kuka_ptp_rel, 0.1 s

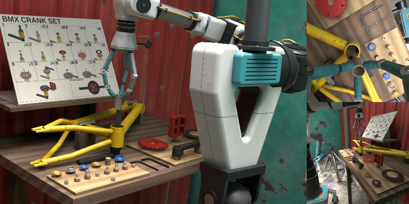R joints 100 28 -80 110 100 -100 -47, 537 -24 218, 0 0 -100, -65 76 1, 19, tips 0 -14 199, 15 9 199, -14 9 199. Torso joints 307. Base. Camera -675 800 531, 76 -61 -22, -60 -79 11

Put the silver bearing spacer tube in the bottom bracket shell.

PTP_REL {A1 -0.18, A2 0.09, A3 -0.07, A4 -0.21, A5 -0.24, A6 0.05, A7 -0.35}
GRIP(4.4)
